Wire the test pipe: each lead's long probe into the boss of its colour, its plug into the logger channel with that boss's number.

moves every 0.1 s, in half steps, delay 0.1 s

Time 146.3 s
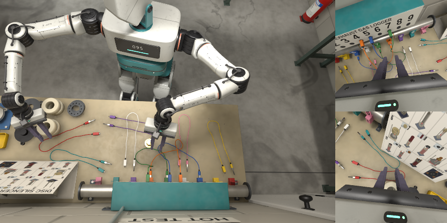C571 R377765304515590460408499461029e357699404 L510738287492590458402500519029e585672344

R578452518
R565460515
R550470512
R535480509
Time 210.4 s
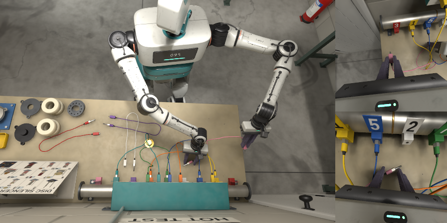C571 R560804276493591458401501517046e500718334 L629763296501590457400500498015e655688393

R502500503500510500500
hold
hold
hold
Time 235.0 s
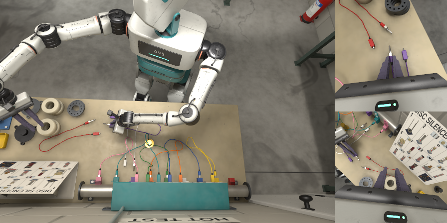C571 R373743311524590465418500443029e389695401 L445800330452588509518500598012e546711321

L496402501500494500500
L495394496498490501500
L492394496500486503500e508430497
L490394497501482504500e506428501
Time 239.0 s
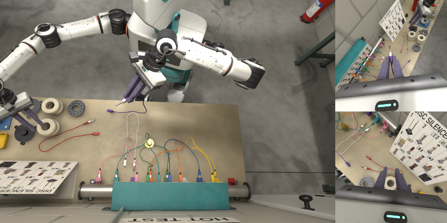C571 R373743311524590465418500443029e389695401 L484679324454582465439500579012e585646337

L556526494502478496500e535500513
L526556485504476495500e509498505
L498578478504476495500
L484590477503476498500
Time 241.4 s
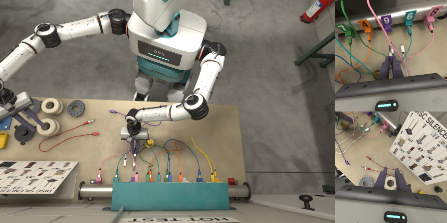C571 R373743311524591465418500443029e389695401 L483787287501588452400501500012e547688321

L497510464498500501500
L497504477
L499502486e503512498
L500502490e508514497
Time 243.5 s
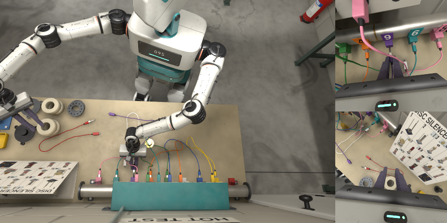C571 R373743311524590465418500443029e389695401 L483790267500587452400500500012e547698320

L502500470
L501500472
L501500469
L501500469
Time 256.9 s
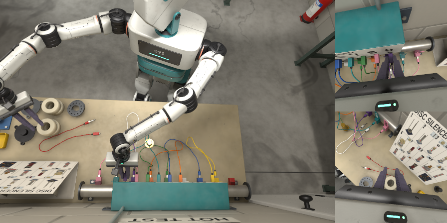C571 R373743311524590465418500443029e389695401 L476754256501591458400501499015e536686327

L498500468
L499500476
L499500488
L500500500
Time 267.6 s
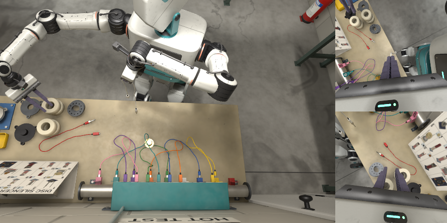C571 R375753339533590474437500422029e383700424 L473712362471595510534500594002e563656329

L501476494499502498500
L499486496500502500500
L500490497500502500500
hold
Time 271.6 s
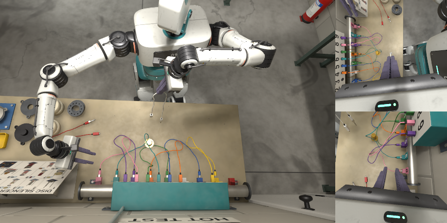C571 R436753277542590494485500401029e401700355 L511705344471595496486500599002e603655363

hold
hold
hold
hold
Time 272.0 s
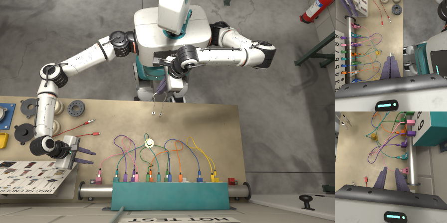C571 R436753277542590494485500401029e401700355 L511705344471595496486500599002e603655363

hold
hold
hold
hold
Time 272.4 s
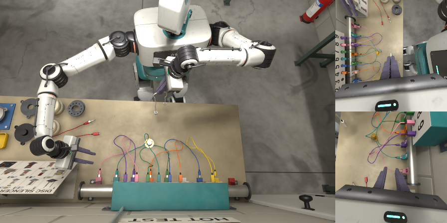C571 R436753277542590494485500401029e401700355 L511705344471595496486500599002e603655363

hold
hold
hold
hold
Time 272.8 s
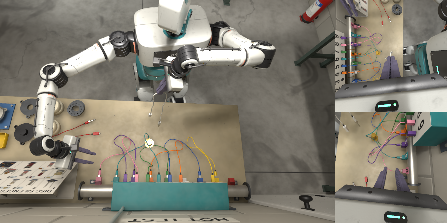C571 R436753277542590494485500401029e401700355 L511705344471595496486500599002e603655363

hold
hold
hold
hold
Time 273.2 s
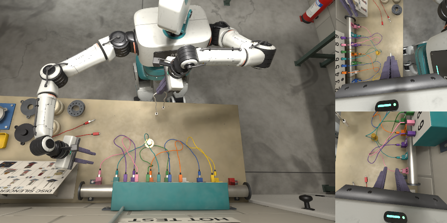C571 R436753277542590494485500401029e401700355 L511705344471595496486500599002e603655363

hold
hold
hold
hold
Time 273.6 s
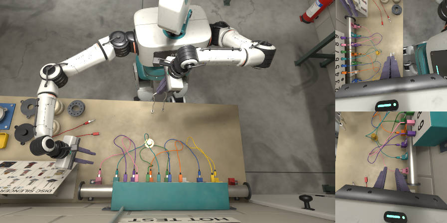C571 R436753277542590494485500401029e401700355 L511705344471595496486500599002e603655363

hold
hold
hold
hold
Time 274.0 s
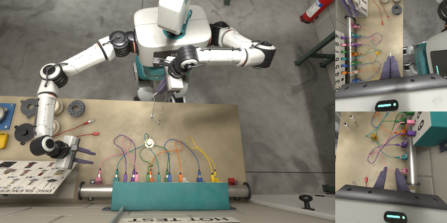C571 R436753277542590494485500401029e401700355 L511705344471595496486500599002e603655363

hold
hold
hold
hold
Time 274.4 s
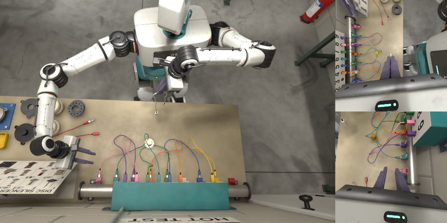C571 R436753277542590494485500401029e401700355 L511705344471595496486500599002e603655363

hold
L502502499500508500500
L506502498500518500500
L510504497502528499500
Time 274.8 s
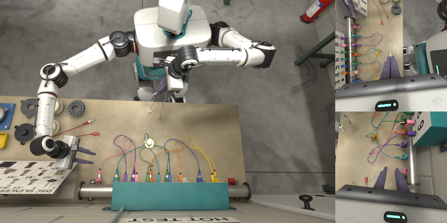C571 R436753277542590494485500401029e401700355 L511706344471595496489500599002e603655362

L512506496500534497500
L510506497500536497500
L510506497499536498500
L510506497499536498500e497514490
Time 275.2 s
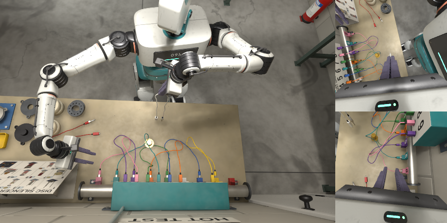C571 R436753277542590494485500401029e401700355 L513707343472596504513500599002e603660359

L512506496499536498500e494512492
L512506496500536497500
L512504496500536497500
L510504497499536498500
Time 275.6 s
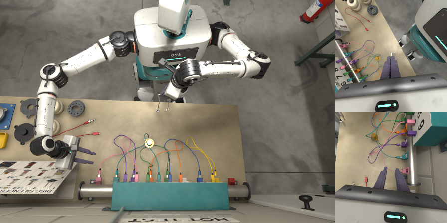C571 R436753277542590494485500401029e401701355 L516708342476596512543499590002e601665356

L510506497499536498500
L513506497499536498500
L513508497499536498500e492508493
L515516496499536498500
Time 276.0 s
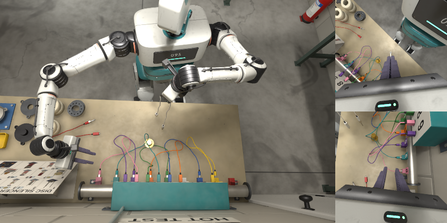C571 R436753277542590494485500401029e401700355 L519709342481597517566500575002e599668354

L518526497499534498500
L522538498499526498500
L524548499500518500500
L527554499500512500500
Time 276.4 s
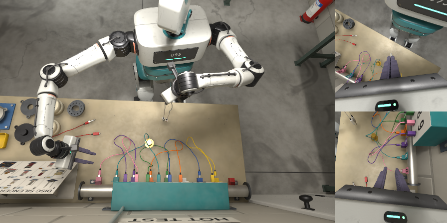C571 R436753277542590494485500401029e401700355 L522715341486597520581499559002e599672352

L528554501500510500500e533528500
L536556500500508500500e538528503
L543560500500506500500e545536506
L554566501501504502500e553540510
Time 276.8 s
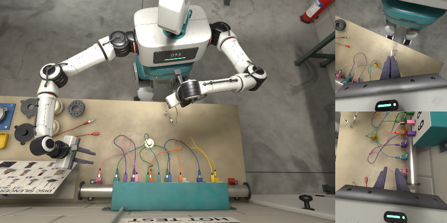C571 R436753277542590494485500401029e401700355 L529727341487597522585500552002e606679351

L562568502
L567568501503502500500
L568568503503504500500
L568568503
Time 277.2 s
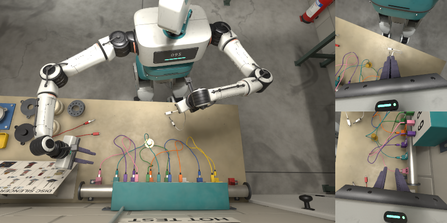C571 R436753277542590494485500401029e401700355 L544744341487596523587500550002e623692356

L568568503503502500500
L570566502e551530536
L570568502500502500500
L567568501500504500500
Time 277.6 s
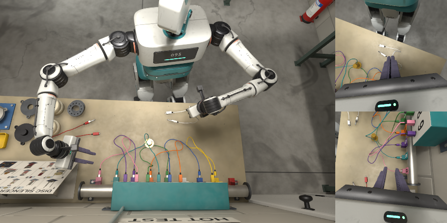C571 R436753277542590494485500401029e401701355 L557757342486596525587500548002e632698362

L564568501
L563568499503502500500
L560568499
L557568499500502500500
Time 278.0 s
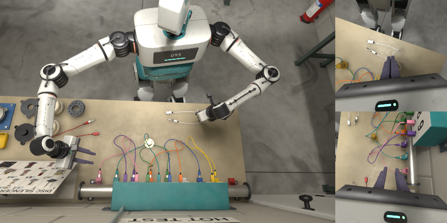C571 R436753277542590494485500401029e401701355 L572772342486595527589500546002e640705370

L554568498499504498500e517520525
L553568497499504498500e517514525
L553566497
L552564498500502500500
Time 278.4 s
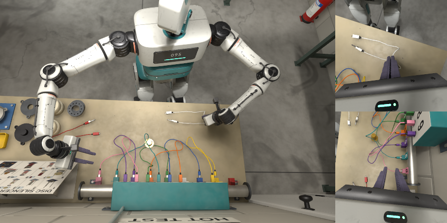C571 R436753277542590494485500401029e401700355 L584787342487595527590500544002e645710376

L546558497499504498500
L536546497
L524532499
L513516500
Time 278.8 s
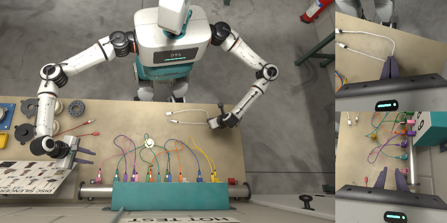C571 R436753277542590494485500401029e401700355 L594800341488595527590500543002e646715380

hold
hold
hold
hold
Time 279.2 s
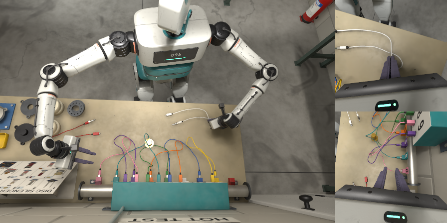C571 R436753277542590494485500401029e401700355 L596802341488596527590499543002e647716380

hold
hold
L500500500500500500527
hold
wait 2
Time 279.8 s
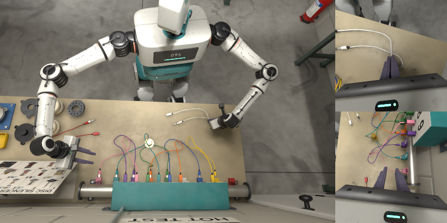C571 R436753277542590494485500401029e401700355 L596802341488596527590499543002e647716380

hold
hold
L500496500
L500476500
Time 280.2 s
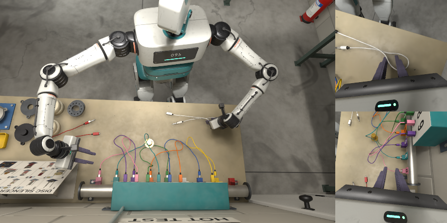C571 R436753277542590494485500401029e401700355 L596802341488596527590499543029e647715380

L500452500
L499436498
L496432501501496502500
L488446501501486502500
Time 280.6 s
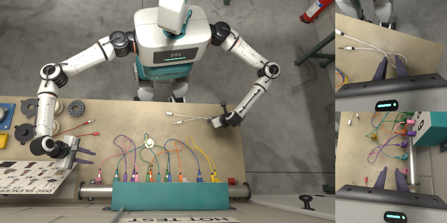C571 R436753277542590494485500401029e401700355 L596793341488596527590500543029e648712381

L480466500504476502500e504482502
L473482501504468502500
L470494500504464502500
L470498503502464503500
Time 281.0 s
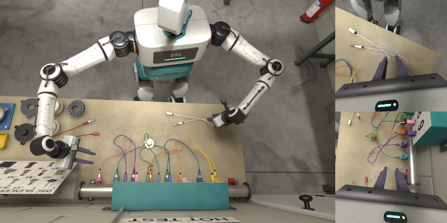C571 R436753277542590494485500401029e401701355 L591784341481595525580500560029e649709382

L471498502502464503500
L470498500502464503500
L470498500502464503500
L470498500502464503500
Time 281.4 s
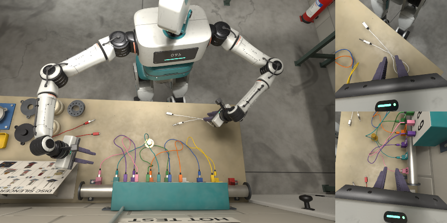C571 R436753277542590494485500401029e401700355 L585784341474594521563500578029e650710384

L470498500501464502500
L470498500500464503500
L470498500501464504500
L471498502501464504500e506494511
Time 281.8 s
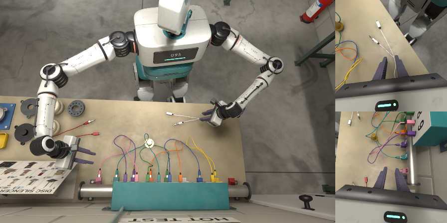C571 R436753277542590494485500401029e401700355 L578783342467593514539500592029e651710386

L470500500501466504500
L470498500501464504500
L470498503501464504500
L471498502500464503500
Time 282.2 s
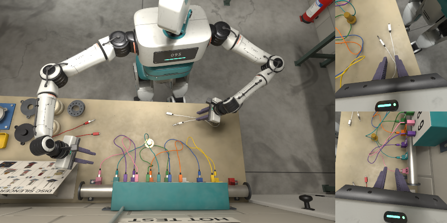C571 R436753277542590494485500401029e401700355 L571783342461592504509500600029e653710389

L470498500500464503500
L470498500500464503500
L470500500500464503500
L470500500501466504500
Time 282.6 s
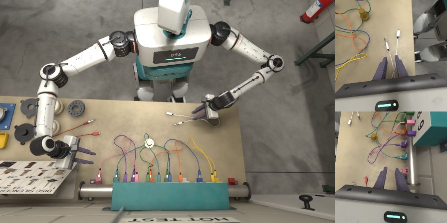C571 R436753277542590494485500401029e401700355 L564783342460591492482500598029e653711389

L470500500501468504500
L472510496500476503500
L471520492498486501500
L477522493
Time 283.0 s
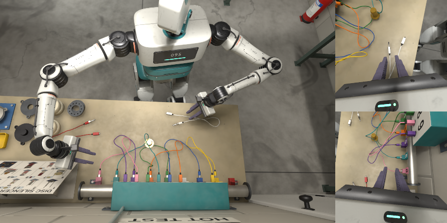C571 R436753277542590494485500401029e401700355 L558784342461590484462500592029e650715386

L485518494
L492512496
L496508498
hold
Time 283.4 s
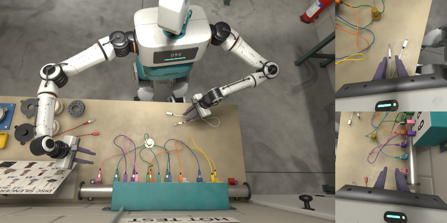C571 R436753277542590494485500401029e401700355 L555787341461590483461500592029e649716384

L499500498
hold
L500500500
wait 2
L492520493500504500500e493500488
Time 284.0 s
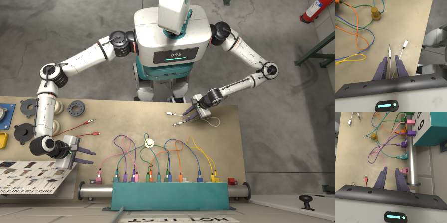C571 R436753277542590494485500401029e401700355 L554788340461590483461500592029e648717383

L483540485500508500500e482512476
L477554480500510500500
L479560483500510500500
L486552488
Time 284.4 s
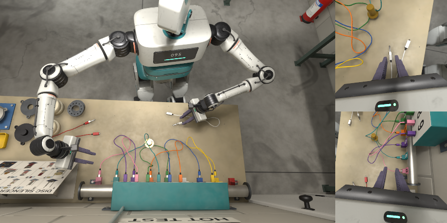C571 R436753277542590494485500401029e401700355 L551797337460590486467500594029e645720379

L492538496
L497520500
hold
L500502497
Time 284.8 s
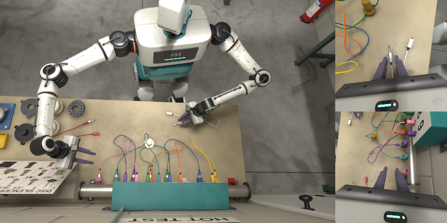C571 R436753277542590494485500401029e401700355 L549804337459590487468500595029e642724377

L500502497499500498471
hold
L500502497500500500500
L500502497
hold
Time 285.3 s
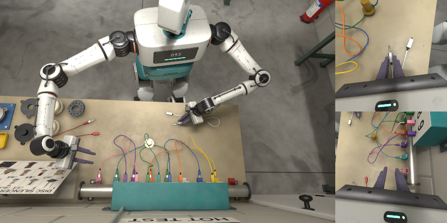C571 R436753277542590494485500401029e401700355 L549804337460591487468500595013e642724377

hold
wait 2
L500476500500500500506
L502450499
L501426494500496500500
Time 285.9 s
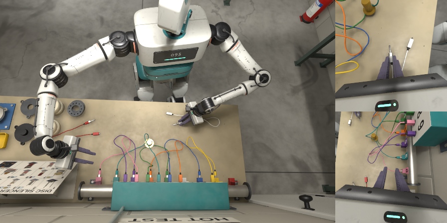C571 R436753277542590494485500401029e401700355 L549802336460591486468500595013e642723377

L501416489500488500500
L503426475500478500500
L506444465500470500500e497472487
L505458461500466500500
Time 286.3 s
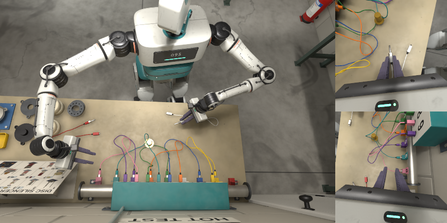C571 R436753277542590494485500401029e401700355 L550786333461591482459500591013e644717376

L507466459500464500500
L505468458500462500500
L505468458500462500500
L507468459500464500500
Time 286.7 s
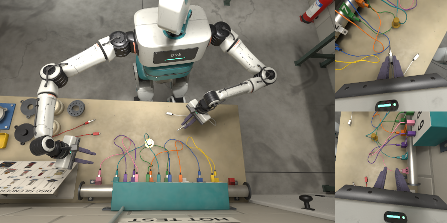C571 R436753277542590494485500401029e401701355 L551776323469591472433500574013e641712371

L507468459498464501500
L507468459498464501500
L507470459500464500500
L506478455500464500500
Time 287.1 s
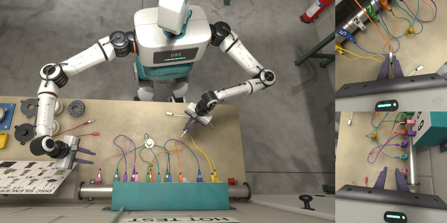C571 R436753277542590494485500401029e401701355 L552770315476590465417500556013e638711368

L504490449500464500500e470488470
L500512442500464500500
L497532434499464498500
L494556431499466498500
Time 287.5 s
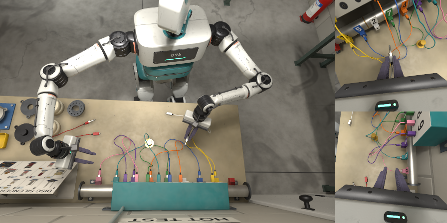C571 R436753277542590494485500401029e401700355 L553768304487591460405500531013e631709361

L492570431498470501500
L493574435498476501500
L493568442497480500500
L494550449497486500500
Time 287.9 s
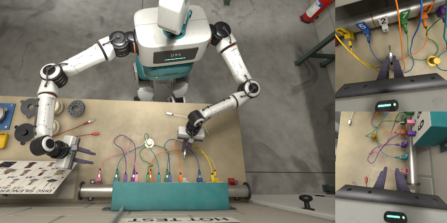C571 R436753277542590494485500401029e401700355 L551782289497591458400500508013e618716355

L495532458500492500500
L498518468500496500500e478500492
L500508477
L501502484
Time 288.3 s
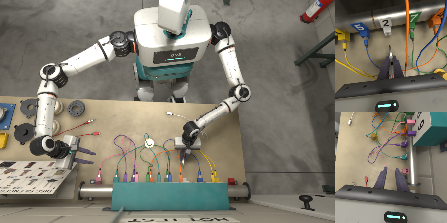C571 R436753277542590494485500401029e401700355 L550790280500591458400500500013e610720352

L498500491
L499500496
hold
hold
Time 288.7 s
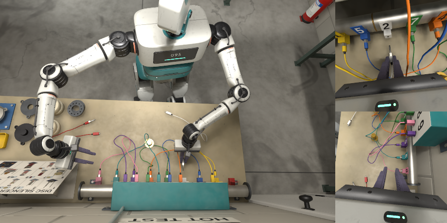C571 R436753277542590494485500401029e401700355 L550791277500591458400500500013e609720352

hold
L500500480500500500490
L501500462
L499500463
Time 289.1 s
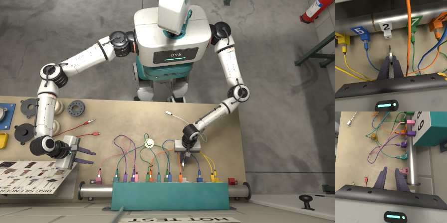C571 R436753277542590494485500401029e401700355 L550791274500591458400500500013e606720351

L501500472498500501500
L500500477
L501500482
hold
